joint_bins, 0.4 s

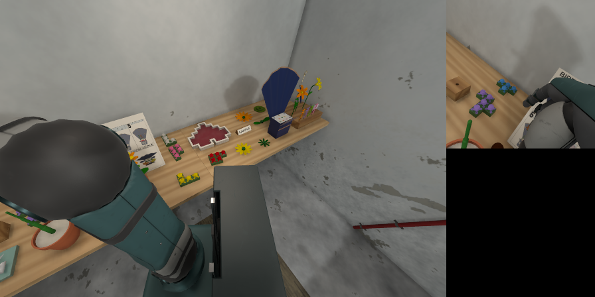R joints 23 -1 120 19 28, 532 -167 258, 25 21 -95, 70 -71 3, 72, tips 15 -12 123, 15 105 124, 6 43 74. Torso joints 519. Base. Head -92 46. Camera -62 92 712, -2 -70 -72, -100 3 0

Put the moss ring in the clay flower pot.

134 133 86 177 75 190 128 128 128 128 128 128 128 128 128 128 128 128 128 128 128
